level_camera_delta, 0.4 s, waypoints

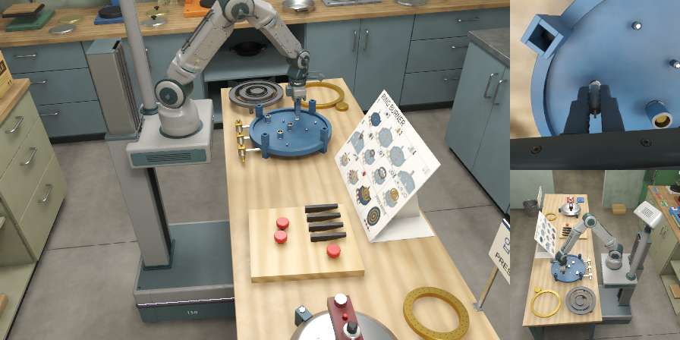R 128 846 1491, 0 100 0, 9 0 -100, 11. Base. Camera 922, -3 60 80, 100 5 0

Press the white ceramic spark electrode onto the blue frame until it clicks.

R500508500500500500490 B500500500
